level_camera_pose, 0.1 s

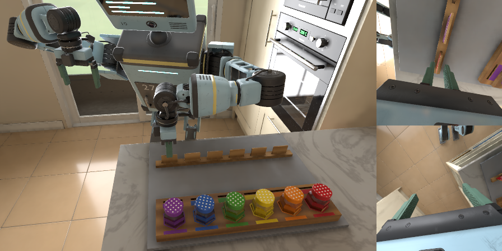R -380 353 762, 0 100 0, 98 0 -20, 110. L -64 531 598, 0 100 -1, 12 -1 -99, 23. Base. Camera 608, 0 58 82, 100 0 0
R405588441500600500598500480110 L484633399500600499512499401023 B500500500

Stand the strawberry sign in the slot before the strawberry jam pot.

L484637400500600499512499401023
